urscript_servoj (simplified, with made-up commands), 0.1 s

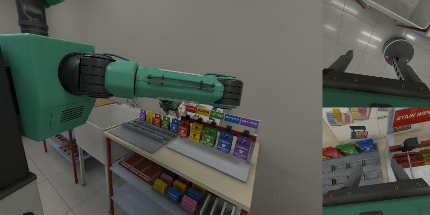R joints 80 66 -92 123 -135 73 79, 576 -337 181, 56 -14 -82, -24 -97 0, 70. L joints 110 90 -86 117 102 -111 29, 400 502 375, 0 0 -100, 0 -100 0, 110. Torso joints 737. Base. Camera -275 -592 481, 89 35 -28, 38 -92 6
right: servoj([1.3941, 1.1590, -1.6127, 2.1546, -2.3485, 1.2817, 1.3845])
right: rq_move(94)
left: servoj([1.9218, 1.5719, -1.4977, 2.0371, 1.7730, -1.9457, 0.5040])
left: rq_move(0)
set_torso([0.737])
set_base([0.000, 0.000, 0.0000])

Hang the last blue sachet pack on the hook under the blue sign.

right: servoj([1.3549, 1.0501, -1.6128, 2.0252, -2.3795, 1.2443, 1.3868])
left: servoj([1.9225, 1.5719, -1.4970, 2.0376, 1.7740, -1.9462, 0.5048])
set_base([0.000, 0.000, 0.0005])
